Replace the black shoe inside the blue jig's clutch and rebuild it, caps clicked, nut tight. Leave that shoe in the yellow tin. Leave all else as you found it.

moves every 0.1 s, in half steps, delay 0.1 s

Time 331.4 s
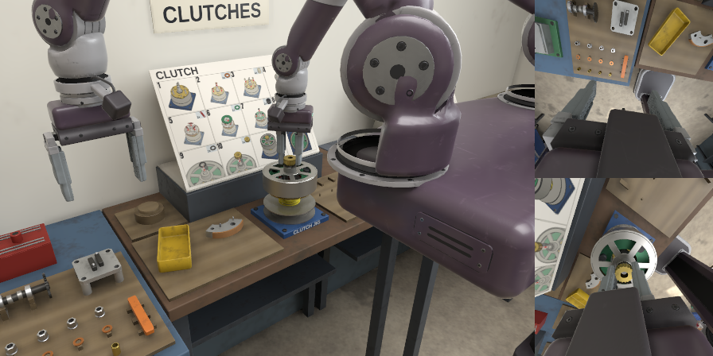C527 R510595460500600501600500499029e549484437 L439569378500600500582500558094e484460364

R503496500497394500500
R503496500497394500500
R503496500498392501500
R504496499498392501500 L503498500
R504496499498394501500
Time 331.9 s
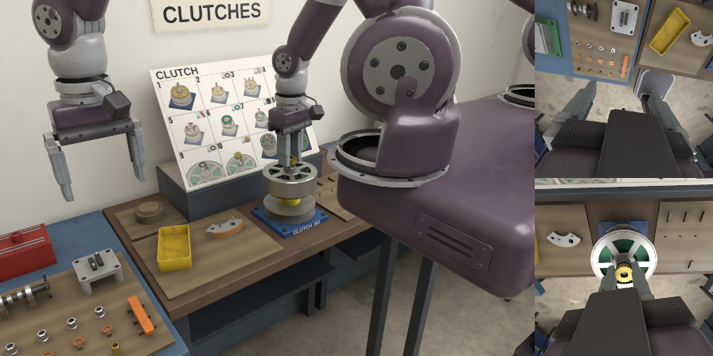C527 R510595460500600501556500583029e549484437 L438569378500600500581500558094e484460364

R504496499497396500500
R504496499497394500500
R504498499497394500500
R504498499497394500500
R504498502497394500500
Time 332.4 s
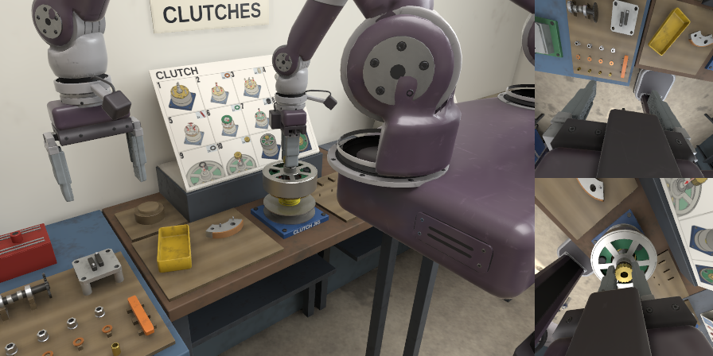C527 R510595460499600500472499596029e549484437 L439569378500600500582500558094e484460364

R504498502497394500500
R504498502499394498500
R504498502499394498500
R504498502499394498500
R504498502499394498500
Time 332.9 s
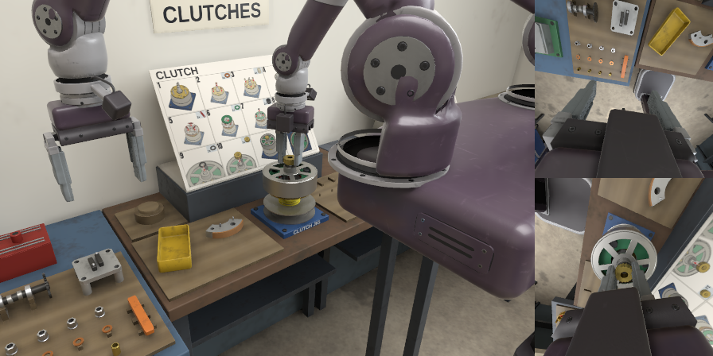C527 R510595459500600500405500530029e549484438 L439569378500600500582500558094e484461364

R504498502499394498500
R504498502500394500500
R504498502500394500500
R502498503500402500500
R502498503500440500500
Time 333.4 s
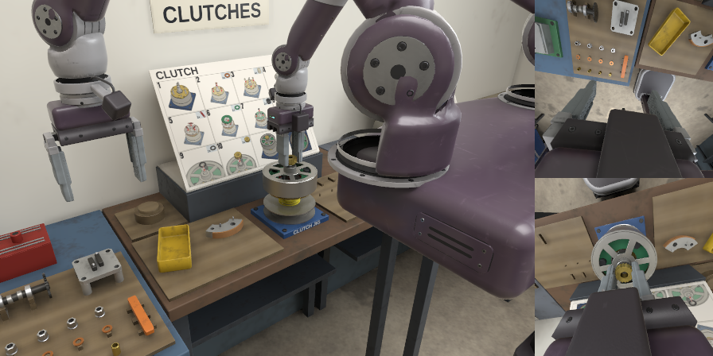C527 R510595460500600500427500431029e549485438 L439569378500600500582500558094e484461364

R501498502500476500500
hold
hold
R501498502500500500510
R501498502500502500509
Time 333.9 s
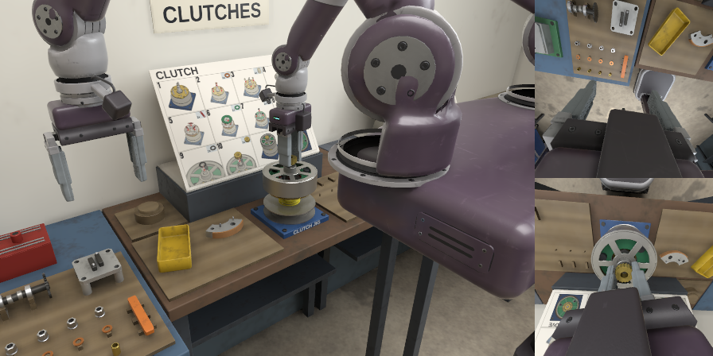C527 R510595460500600500435500424029e549485437 L439569378500600500582500558094e484461364

hold
R504500499
R504498499500506500500
R504498499500542500500
R503498498500584500500
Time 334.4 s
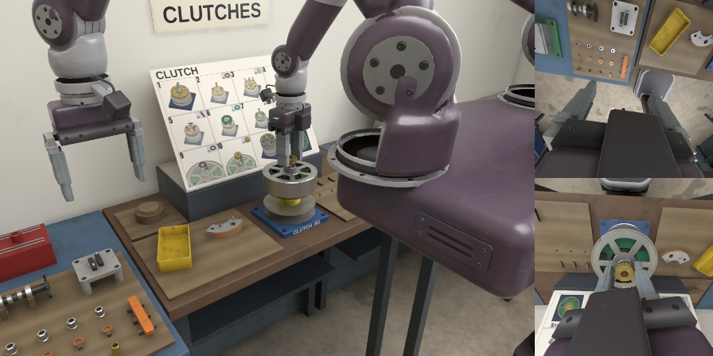C527 R510595460500600500431500428038e549485438 L439569378500600500582500558094e484461364

R503498498500602500500
R503498500500606500500
R503498500500606500500
R502498499502606499500
R502498499502604499500
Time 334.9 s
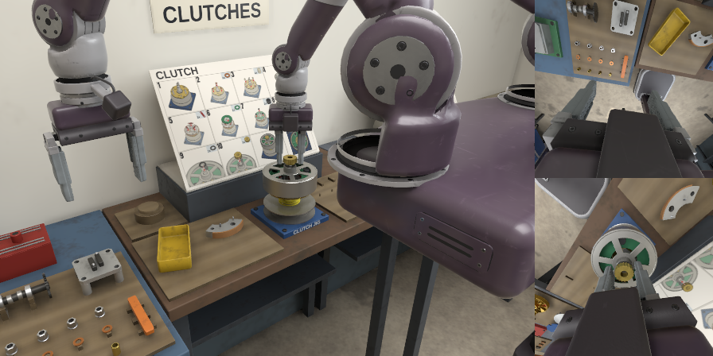C527 R510595460500600500403500524038e549485438 L439569378500600500582500558094e484461364

R503500500500606500500
R504500499500608500500
R504498499500606500500
R502498499502606499500
R502498499502604499500
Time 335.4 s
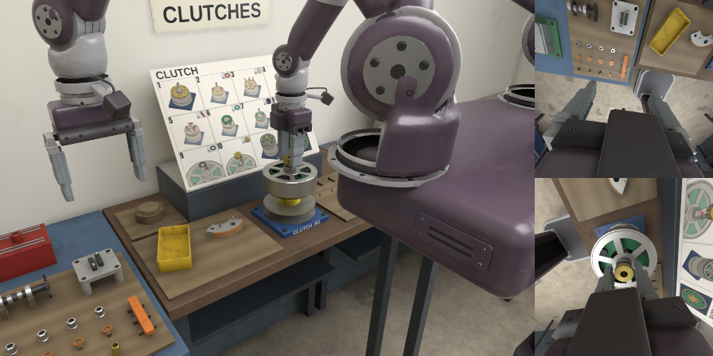C527 R510595460500600499457500590038e550485438 L439569378500600500582500558094e484461364

R503498500500604500500
R503498500500604500500
R503498500500608500500
R502498499500606500500
R504498499500606500500
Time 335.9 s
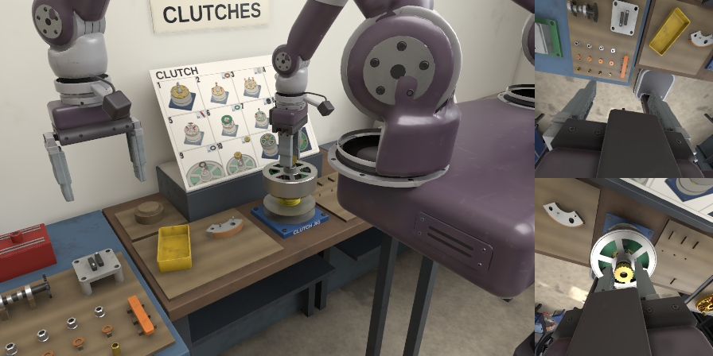C527 R510595460500600500559500581038e550485438 L439569378500600500582500558094e484461364

R504498499502606499500
R503498500502606499500
R502500499501606502500
R502500499501606502500
R503498500500604500500
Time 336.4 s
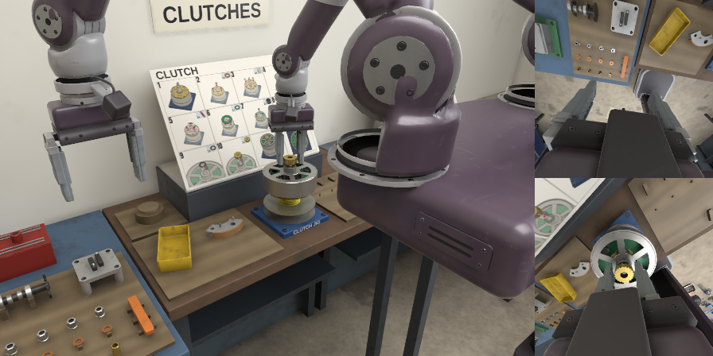C527 R510595460500600500600500506038e550485437 L438569378500600500582500558094e484461364

R503498500500606500500
R503498500502606499500
R502498499502606499500
R502498499501604502500e494496502 Le498504501
R504498499501606502500
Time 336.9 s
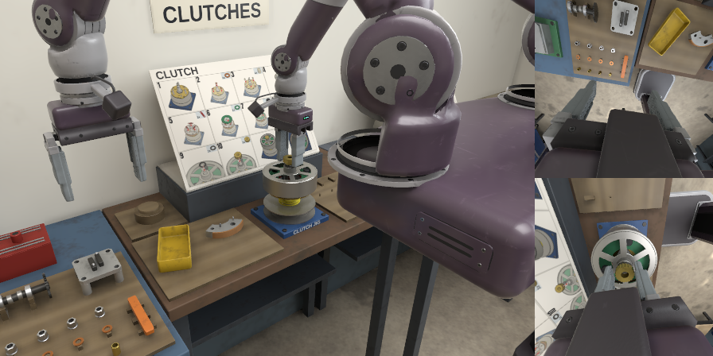C527 R510595460501600500560500420038e549485437 L439569378500600500582500558094e484461364

R504498499500600500462
R502496499500562500500
hold
hold
hold
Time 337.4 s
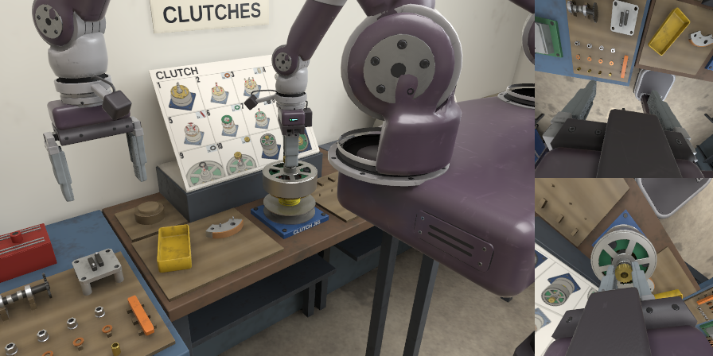C527 R511595460501600500508500400029e549484438 L439569378500600500582500558094e484461364

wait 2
R501494502500456500500
R501494502500414500500
R501494502501396502500
R500496500498392501500
R500496500498392501500
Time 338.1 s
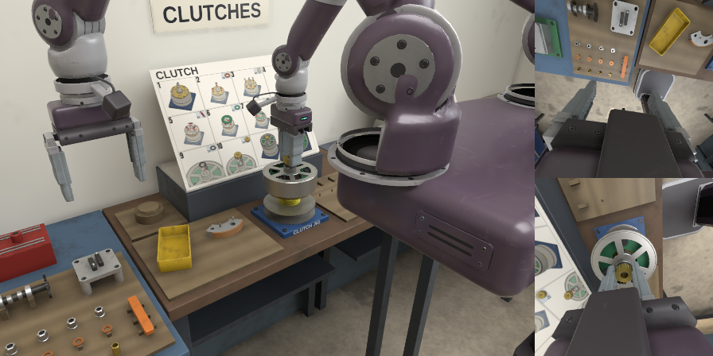C527 R511595460501600500563500422029e549484438 L438569378500600500582500558094e484461363

R502496499498394501500
R502496499498396501500
R502496499498396501500
R502496499498394501500
R503496498497394500500
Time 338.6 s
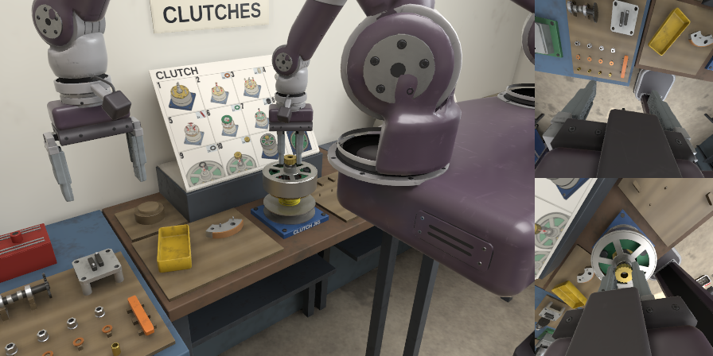C527 R510595460500600501600500509029e549484437 L438569378500600500582500558094e484461363

R503496498497394500500
R504496499497394500500
R504496499497394500500
R504496499497394500500
R504496499497394500500
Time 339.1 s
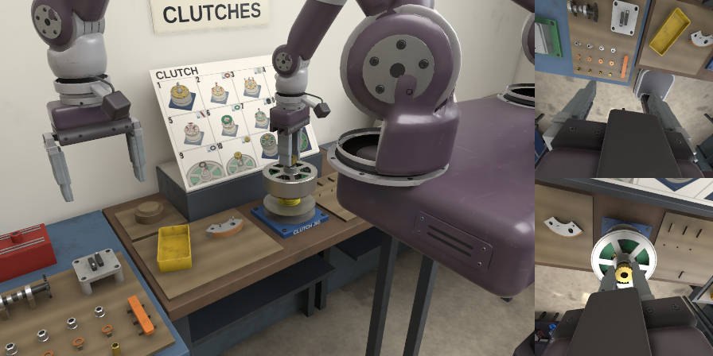C527 R510595460499600501548500588029e549484437 L438569378500600500581500558094e484461363

R504496499497394500500
R504496499497394500500
R506496501497394500500
R506496501499394498500
R506496501499396498500
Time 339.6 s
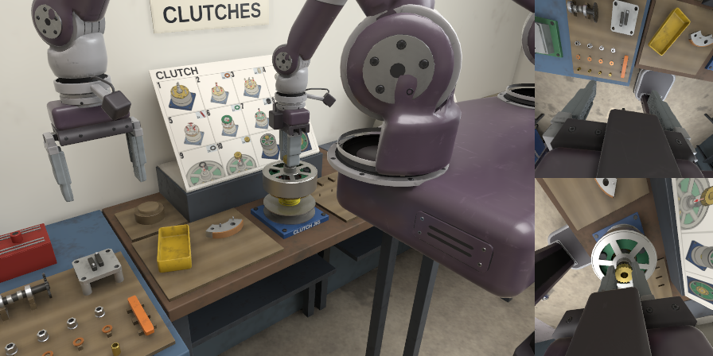C527 R510594459499600500445499583029e549484438 L438569378500600500582500558094e484461364

R504496502499394498500
R504498502499394498500
R504498502499394498500
R504498502499396498500
R504498502499394498500
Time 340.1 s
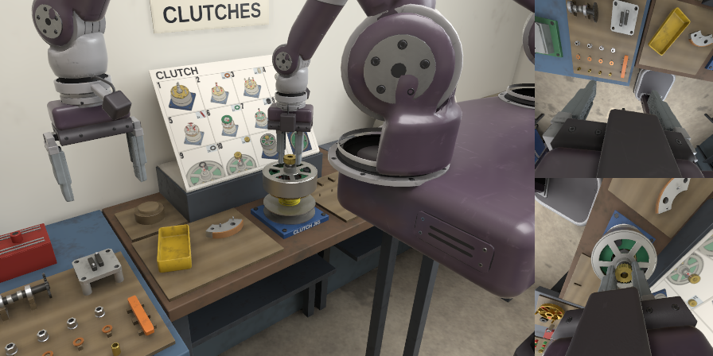C527 R510594459500600500401500511029e549484438 L439569378500600500582500558094e484461364

R502498503499394498500
R502498503500392500500
R502498503500400500500
R502498503500438500500
R502498503500478500500
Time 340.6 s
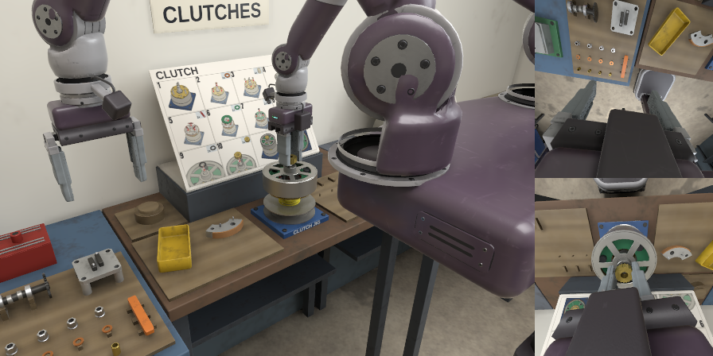C527 R511594459500600500432500427029e549484438 L439569378500600500582500558094e484461364

hold
hold
R501498502500500500510
R501498502500500500509
hold
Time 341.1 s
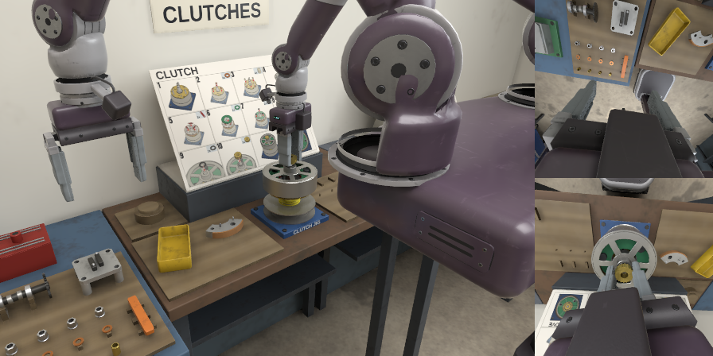C527 R510594460500600500435500424039e549484438 L439569378500600500582500558094e484461364

hold
R503498498500508500500
R503498498500544500500
R503498500500584500500
R503498500500602500500
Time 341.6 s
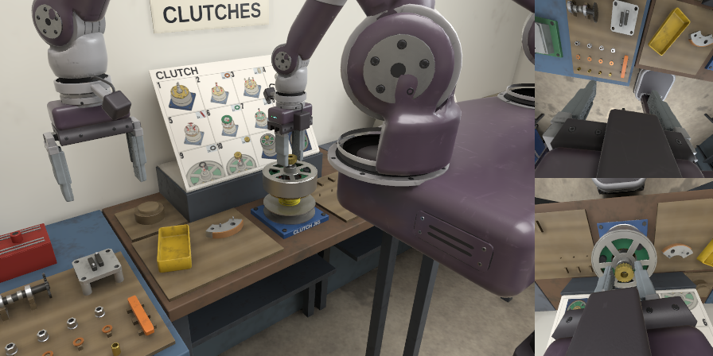C527 R510594460500600499414500448038e549484438 L439569378500600500582500558094e484461364

R503498500502604499500
R503498500502606499500
R502498499500606500500
R503498498500606500500
R504498499502604499500
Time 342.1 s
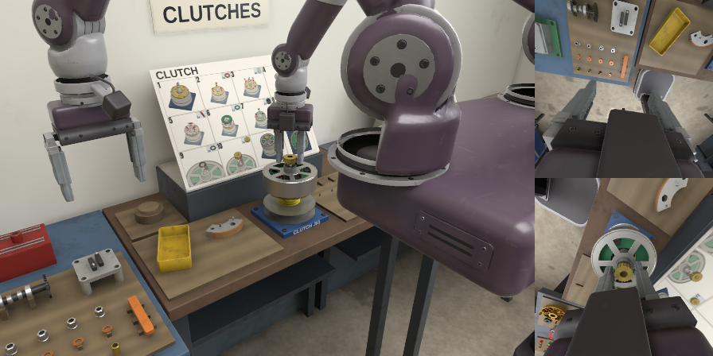C527 R510594460500600499406500533038e549484438 L438569378500600500582500558094e484461364

R503498500502606499500
R502500499500606500500
R502500499500604500500
R503498500502606499500
R503498500502606499500
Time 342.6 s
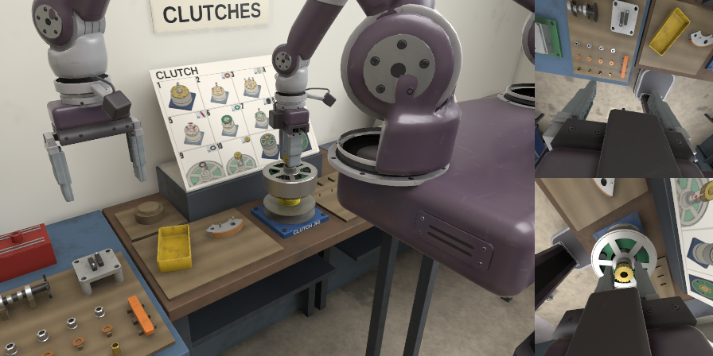C527 R510594460500600499474501597038e549484438 L439569378500600500582500558094e484461364

R503498500501606502500
R503498500501606502500
R503498500500606500500
R502498499500606500500
R502498499500606500500
